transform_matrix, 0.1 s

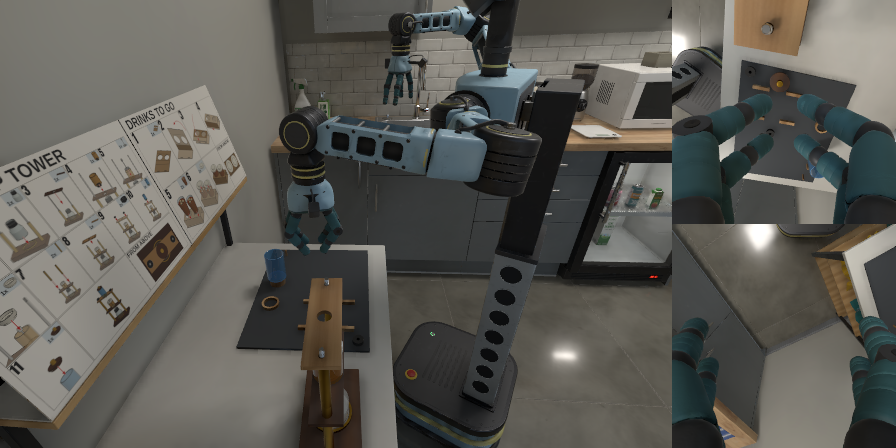R 378 -160 478, 0 0 -100, 0 100 0, 112, tips 19 -66 131, 19 66 131, -19 66 131, -19 -66 131. L 216 574 344, -1 1 -100, 75 66 0, 18, tips 19 17 129, 19 -17 129, -19 -17 129, -19 17 129. Base. Camera -142 1022 719, 49 -71 -50, -84 -55 -3
right matrix: -1.000 0.000 -0.003 0.378 0.000 1.000 -0.002 -0.160 0.003 -0.002 -1.000 0.478; gripper: 0.112; thumb: 0.019 -0.066 0.131; index: 0.019 0.066 0.131; middle: -0.019 0.066 0.131; ring: -0.019 -0.066 0.131
left matrix: -0.656 0.755 -0.010 0.216 0.755 0.656 0.011 0.574 0.015 -0.001 -1.000 0.344; gripper: 0.018; thumb: 0.019 0.017 0.129; index: 0.019 -0.017 0.129; middle: -0.019 -0.017 0.129; ring: -0.019 0.017 0.129
base: 0.000 0.000 0.000

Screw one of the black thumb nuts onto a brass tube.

right matrix: -1.000 0.000 -0.002 0.378 0.000 1.000 0.000 -0.160 0.002 0.000 -1.000 0.478
left matrix: -0.728 0.686 -0.010 0.253 0.686 0.728 0.001 0.525 0.008 -0.006 -1.000 0.325; gripper: 0.010; thumb: 0.019 0.018 0.130; index: 0.019 -0.017 0.130; middle: -0.019 -0.016 0.130; ring: -0.019 0.016 0.130
